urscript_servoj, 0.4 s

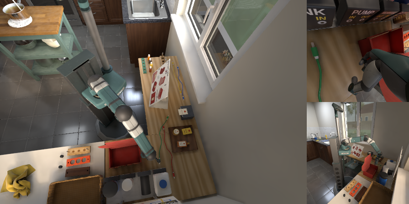R joints 11 70 70 56 95, 592 -66 820, -7 62 -78, -39 -74 -55, 28, tips 16 17 107, 16 77 108, 6 44 74. Torso joints 736. Base. Camera 661 -209 2037, -23 38 -89, 78 62 6
servoj([0.1840, 1.2230, 1.2299, 0.9846, 1.6647])
rq_move(180)
set_thumb([0.016, 0.017, 0.107])
set_index([0.016, 0.077, 0.108])
set_middle([0.006, 0.044, 0.074])
set_torso([0.736])
set_base([0.000, 0.000, 0.0000])

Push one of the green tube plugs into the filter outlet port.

servoj([0.2053, 1.1848, 1.3194, 0.9322, 1.6440])
rq_move(178)
set_thumb([0.016, 0.016, 0.107])
set_middle([0.006, 0.044, 0.075])
set_base([0.000, 0.000, -0.0005])
